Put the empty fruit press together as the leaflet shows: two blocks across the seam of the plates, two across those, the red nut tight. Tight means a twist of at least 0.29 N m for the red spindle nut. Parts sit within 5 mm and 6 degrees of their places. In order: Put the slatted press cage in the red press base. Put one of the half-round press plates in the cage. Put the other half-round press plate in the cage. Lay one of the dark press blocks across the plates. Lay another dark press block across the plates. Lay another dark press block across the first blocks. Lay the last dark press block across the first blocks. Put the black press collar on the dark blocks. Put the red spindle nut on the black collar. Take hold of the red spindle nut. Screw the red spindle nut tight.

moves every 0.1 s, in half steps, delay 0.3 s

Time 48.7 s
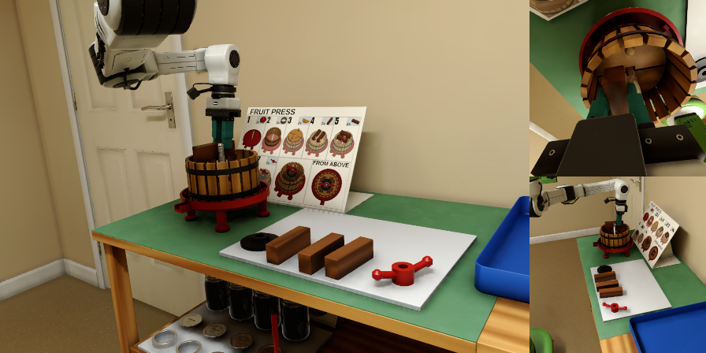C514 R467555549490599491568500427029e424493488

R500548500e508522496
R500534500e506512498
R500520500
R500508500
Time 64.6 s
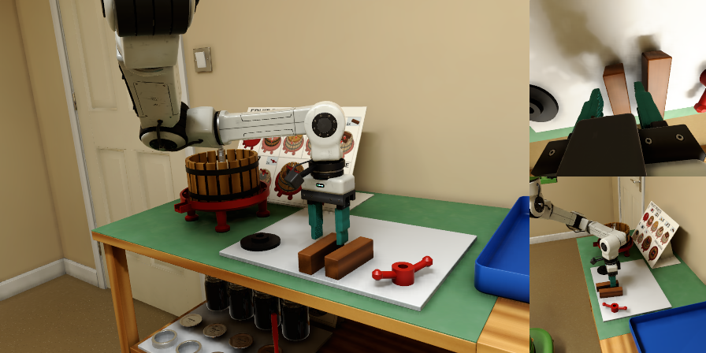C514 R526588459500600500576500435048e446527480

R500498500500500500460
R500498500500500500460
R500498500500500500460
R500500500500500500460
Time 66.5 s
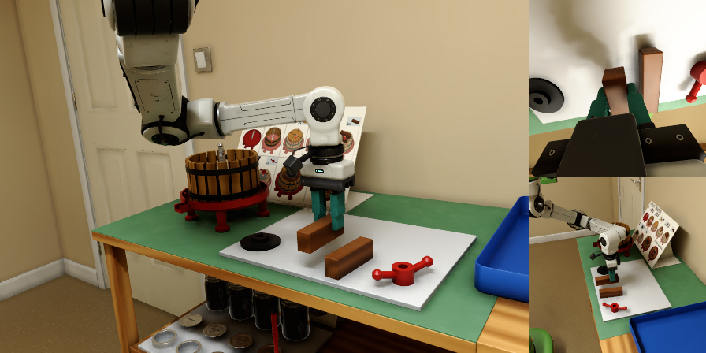C514 R526580459500600500576500435029e447524482

hold
R492492512500494500500
R481482527500486500500
R469472549500478500500e458480503
R458464565500472500500e446474500
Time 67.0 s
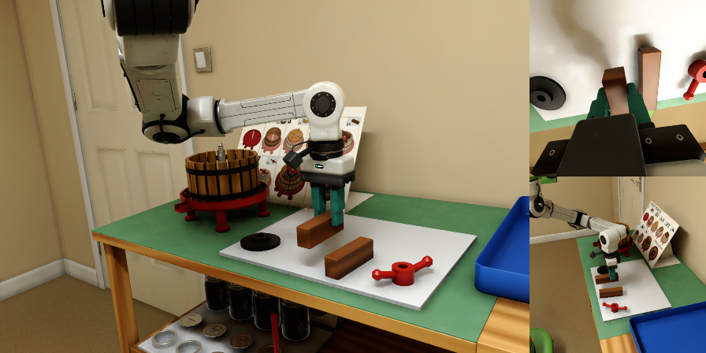C514 R526578459500600500576500436029e447523483

R452456577500466500500e440472496
R448454580500462500500e440474492
R448454582500462500500e444472492
R448454582500462502500
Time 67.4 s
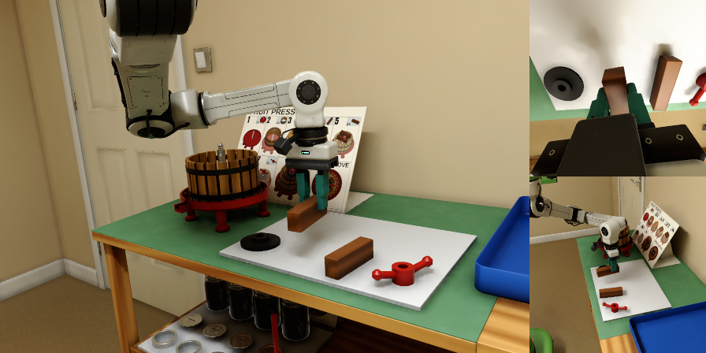C514 R519572470500600500587500450029e439520483

R448452582500462502500e456466497
R448454582500462500500e454444505
R446454582500462500500e458440505
R446452582500462500500e466456499
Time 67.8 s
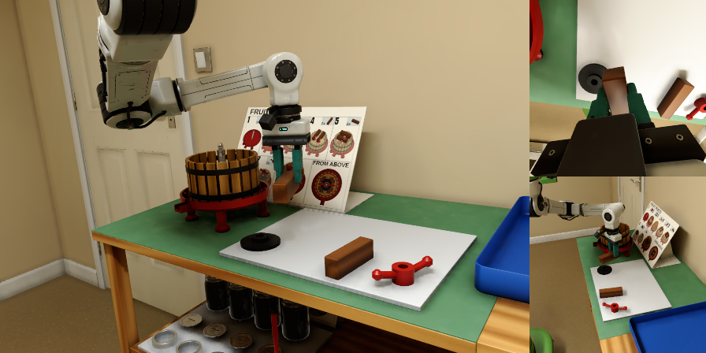C514 R507562488500600500597500476029e427514481

R447454584500464500500e470468495
R445454584502464500500e478470497
R448458582502464500500e484472500
R450462581500464500500e488472502
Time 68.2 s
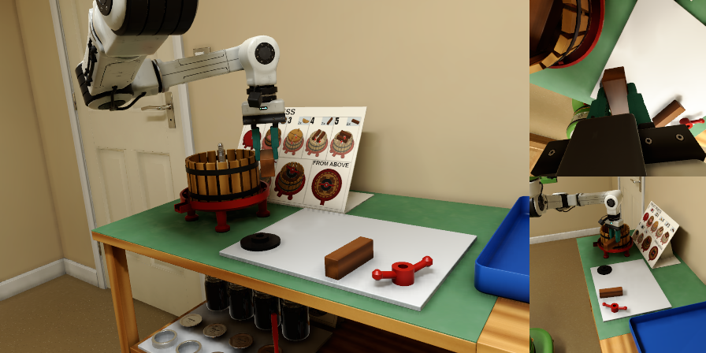C514 R496552506500600499600500505029e418503481

R450466581500464500500e494474504
R448468580500464502500e498474506
R452476575500464502500e504478508
R456486569502464500500e506482508
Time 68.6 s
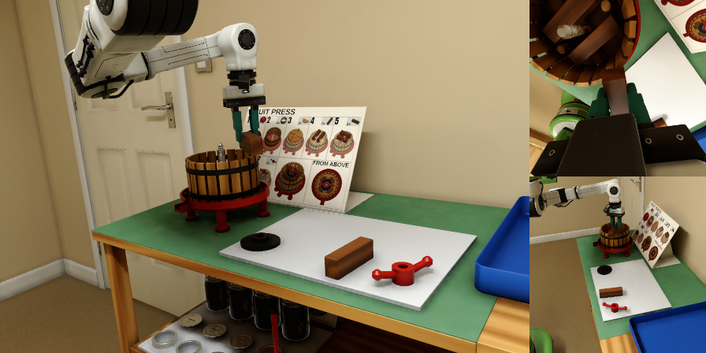C514 R486545521500600500596500528029e414497481

R458494567502464500500e506486506
R458500565502468500500
R466502551500478500500
R477500535500486500500
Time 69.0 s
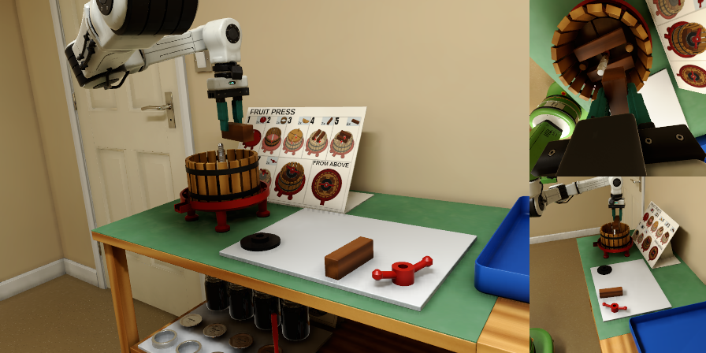C514 R474539539500600500583500555029e415493483

R489500520
R498500506502498500500
hold
hold
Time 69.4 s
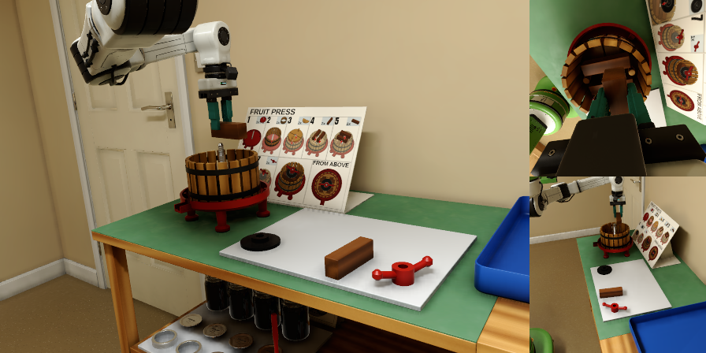C514 R468540549500600499574500567029e417491485

R500512500
R502526500
R502542500
R500554500
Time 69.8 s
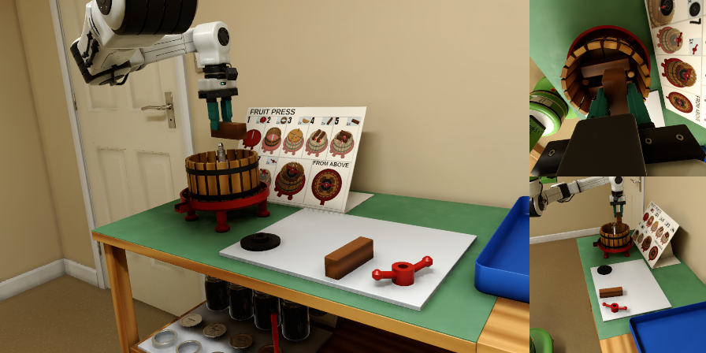C514 R468540549500600500574500568029e417491485

R500564500e504526496
R500566498
R500556498
R500544498
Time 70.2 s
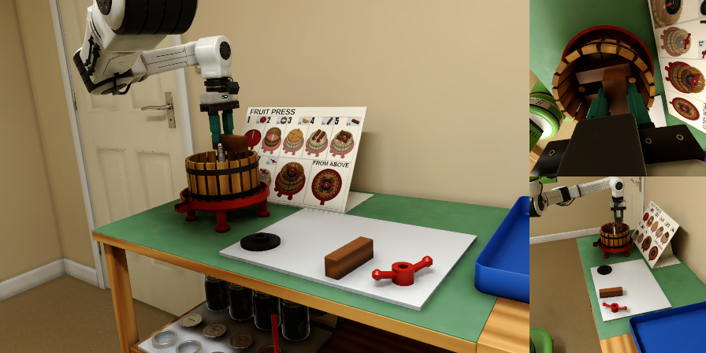C514 R468550550500600500574500568029e418496484

R500528500
R500518500
hold
hold
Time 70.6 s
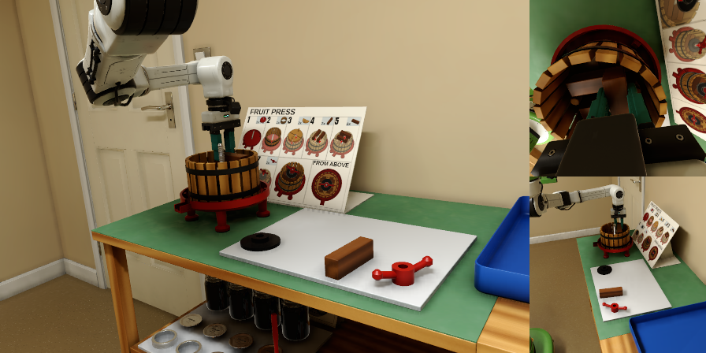C514 R468562549500600500574500567029e419501483

R500500500500500502510
R500500500500500500508
R500500500500500500500
hold
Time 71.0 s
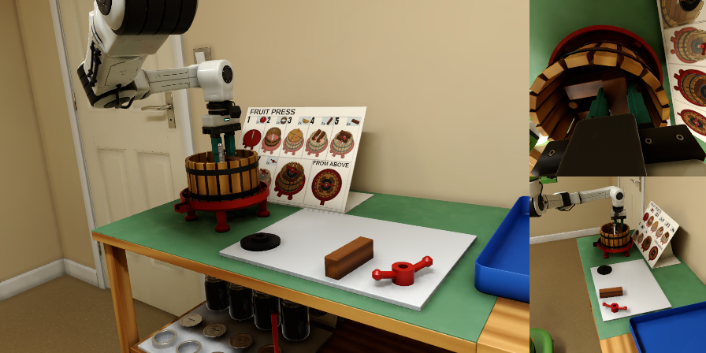C514 R468563549500600500574500567029e419503482

hold
hold
hold
hold
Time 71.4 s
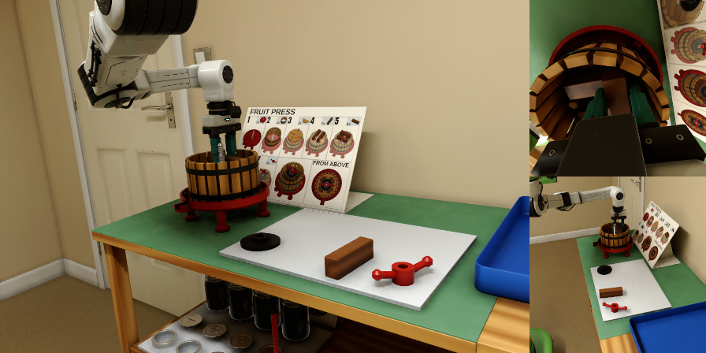C514 R468563549500600500574500567037e419503483

R500484500
R500464500
R500436500
R502418498500500500511e490456508
R506412490500504500500e490454508
R515420476500508500500e490464504
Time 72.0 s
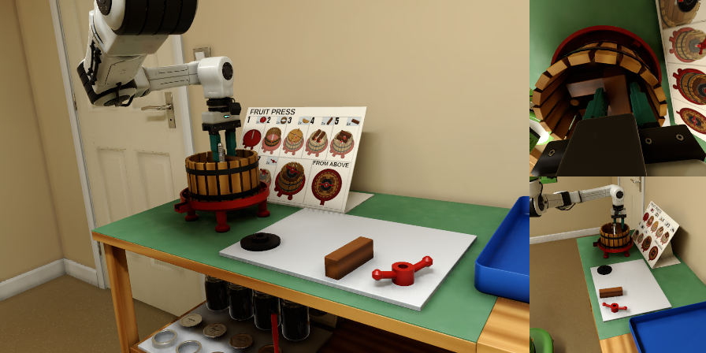C514 R468560550500600500574500567037e419501483

R529454457500518500500e490486498
R544490439498530500500e490502494
R554520426498536500500
R556532420500534500500
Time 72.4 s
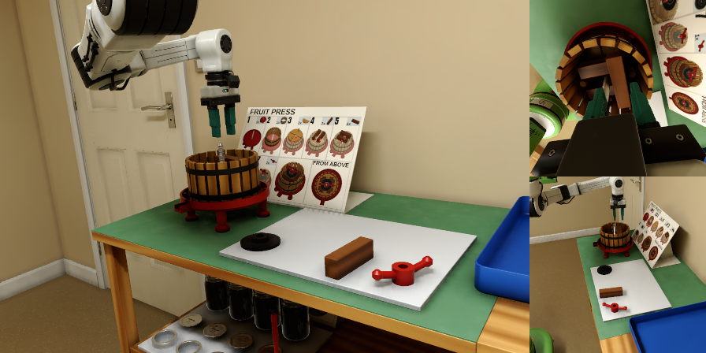C514 R470543547500600500576500565038e417493484

R558536418500534500500
R558538418498536500500e504528494
R558538418498536500500e510524498
R556538418498536500500e516526500
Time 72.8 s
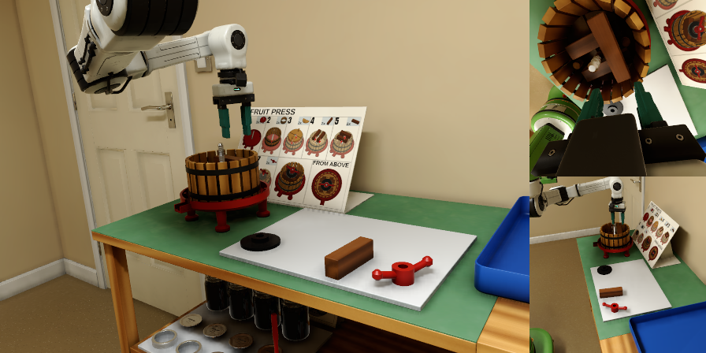C514 R479543535500600500587500548048e415496482

R558538418500536500500e520526503
R558538418500536500500
R558538418498536500500
R558538418498536498500
